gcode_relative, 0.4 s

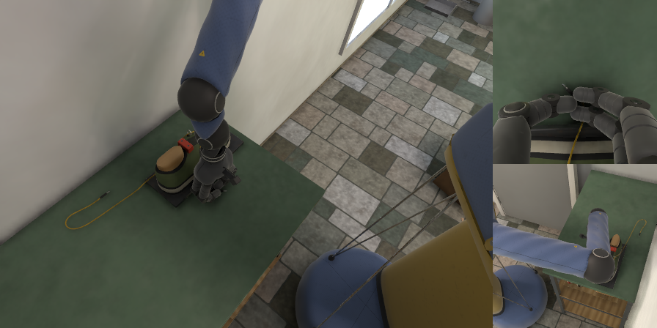R 648 -194 6, 0 1 -100, 69 72 1, 0, tips 0 -9 158, 15 7 160, -15 4 159. Base. Camera 585 218 792, -2 -54 -84, -100 -4 5

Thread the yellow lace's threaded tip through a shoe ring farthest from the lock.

G91 G1 X0.1 Y-0.6 Z-1.0
M100 (thumb) 0.0 -2.4 1.3
M100 (index) 0.0 1.4 0.7
M100 (middle) 0.0 2.5 0.7
